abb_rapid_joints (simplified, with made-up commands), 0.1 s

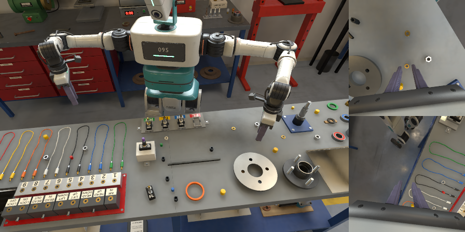R joints 90 82 -69 115 99 -109 96, 359 -403 142, 0 0 -100, 88 48 0, 34. L joints 85 89 -84 107 -90 90 -87, 370 476 37, 0 0 -100, -96 26 0, 34. Torso joints 350. Base. Camera 1007 204 797, -67 -13 -73, -16 99 -3
T_ROB_R: MoveAbsJ [89.9,81.9,-69.4,114.6,98.7,-108.5,95.6], v10, fine, tool0;
T_ROB_R: g_MoveTo 33.9;
T_ROB_L: MoveAbsJ [84.6,88.5,-84.4,106.7,-90.1,90.1,-87.1], v10, fine, tool0;
T_ROB_L: g_MoveTo 34.4;
Set_torso [350.5];
Set_base [0.0,0.0,0.0];

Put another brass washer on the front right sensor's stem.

T_ROB_L: MoveAbsJ [83.6,88.5,-84.9,106.7,-90.5,88.7,-87.1], v40, fine, tool0;
Set_base [-0.1,0.0,0.0];
